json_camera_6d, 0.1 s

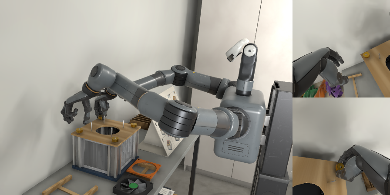R -223 91 1378, -6 96 28, -61 -26 75, 21, tips 16 27 124, 25 66 125, 6 64 124, -13 41 58. L -267 87 1080, -6 95 30, 97 12 -19, 44, tips 17 -17 123, 26 -77 124, 6 -77 125, -13 -40 67. Base. Camera 697, 6 -95 -29
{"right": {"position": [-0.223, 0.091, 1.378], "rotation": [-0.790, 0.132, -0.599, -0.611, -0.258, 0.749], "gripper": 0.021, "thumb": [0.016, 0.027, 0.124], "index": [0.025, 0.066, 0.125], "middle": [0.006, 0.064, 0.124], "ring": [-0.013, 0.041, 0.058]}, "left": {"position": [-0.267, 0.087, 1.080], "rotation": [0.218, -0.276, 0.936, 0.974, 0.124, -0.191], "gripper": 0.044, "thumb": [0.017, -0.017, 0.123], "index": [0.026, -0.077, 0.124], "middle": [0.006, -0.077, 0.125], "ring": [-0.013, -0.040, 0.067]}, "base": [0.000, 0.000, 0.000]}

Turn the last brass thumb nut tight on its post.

{"right": {"position": [-0.224, 0.092, 1.376], "rotation": [-0.925, 0.063, -0.376, -0.377, -0.289, 0.880], "gripper": 0.006, "thumb": [0.019, 0.039, 0.121], "index": [0.024, 0.060, 0.123], "middle": [0.006, 0.060, 0.122], "ring": [-0.013, 0.042, 0.057]}, "left": {"position": [-0.268, 0.088, 1.080], "rotation": [0.219, -0.277, 0.936, 0.974, 0.123, -0.191], "gripper": 0.044, "thumb": [0.017, -0.017, 0.123], "index": [0.026, -0.077, 0.124], "middle": [0.006, -0.077, 0.125], "ring": [-0.013, -0.040, 0.066]}, "base": [0.000, 0.000, 0.000]}
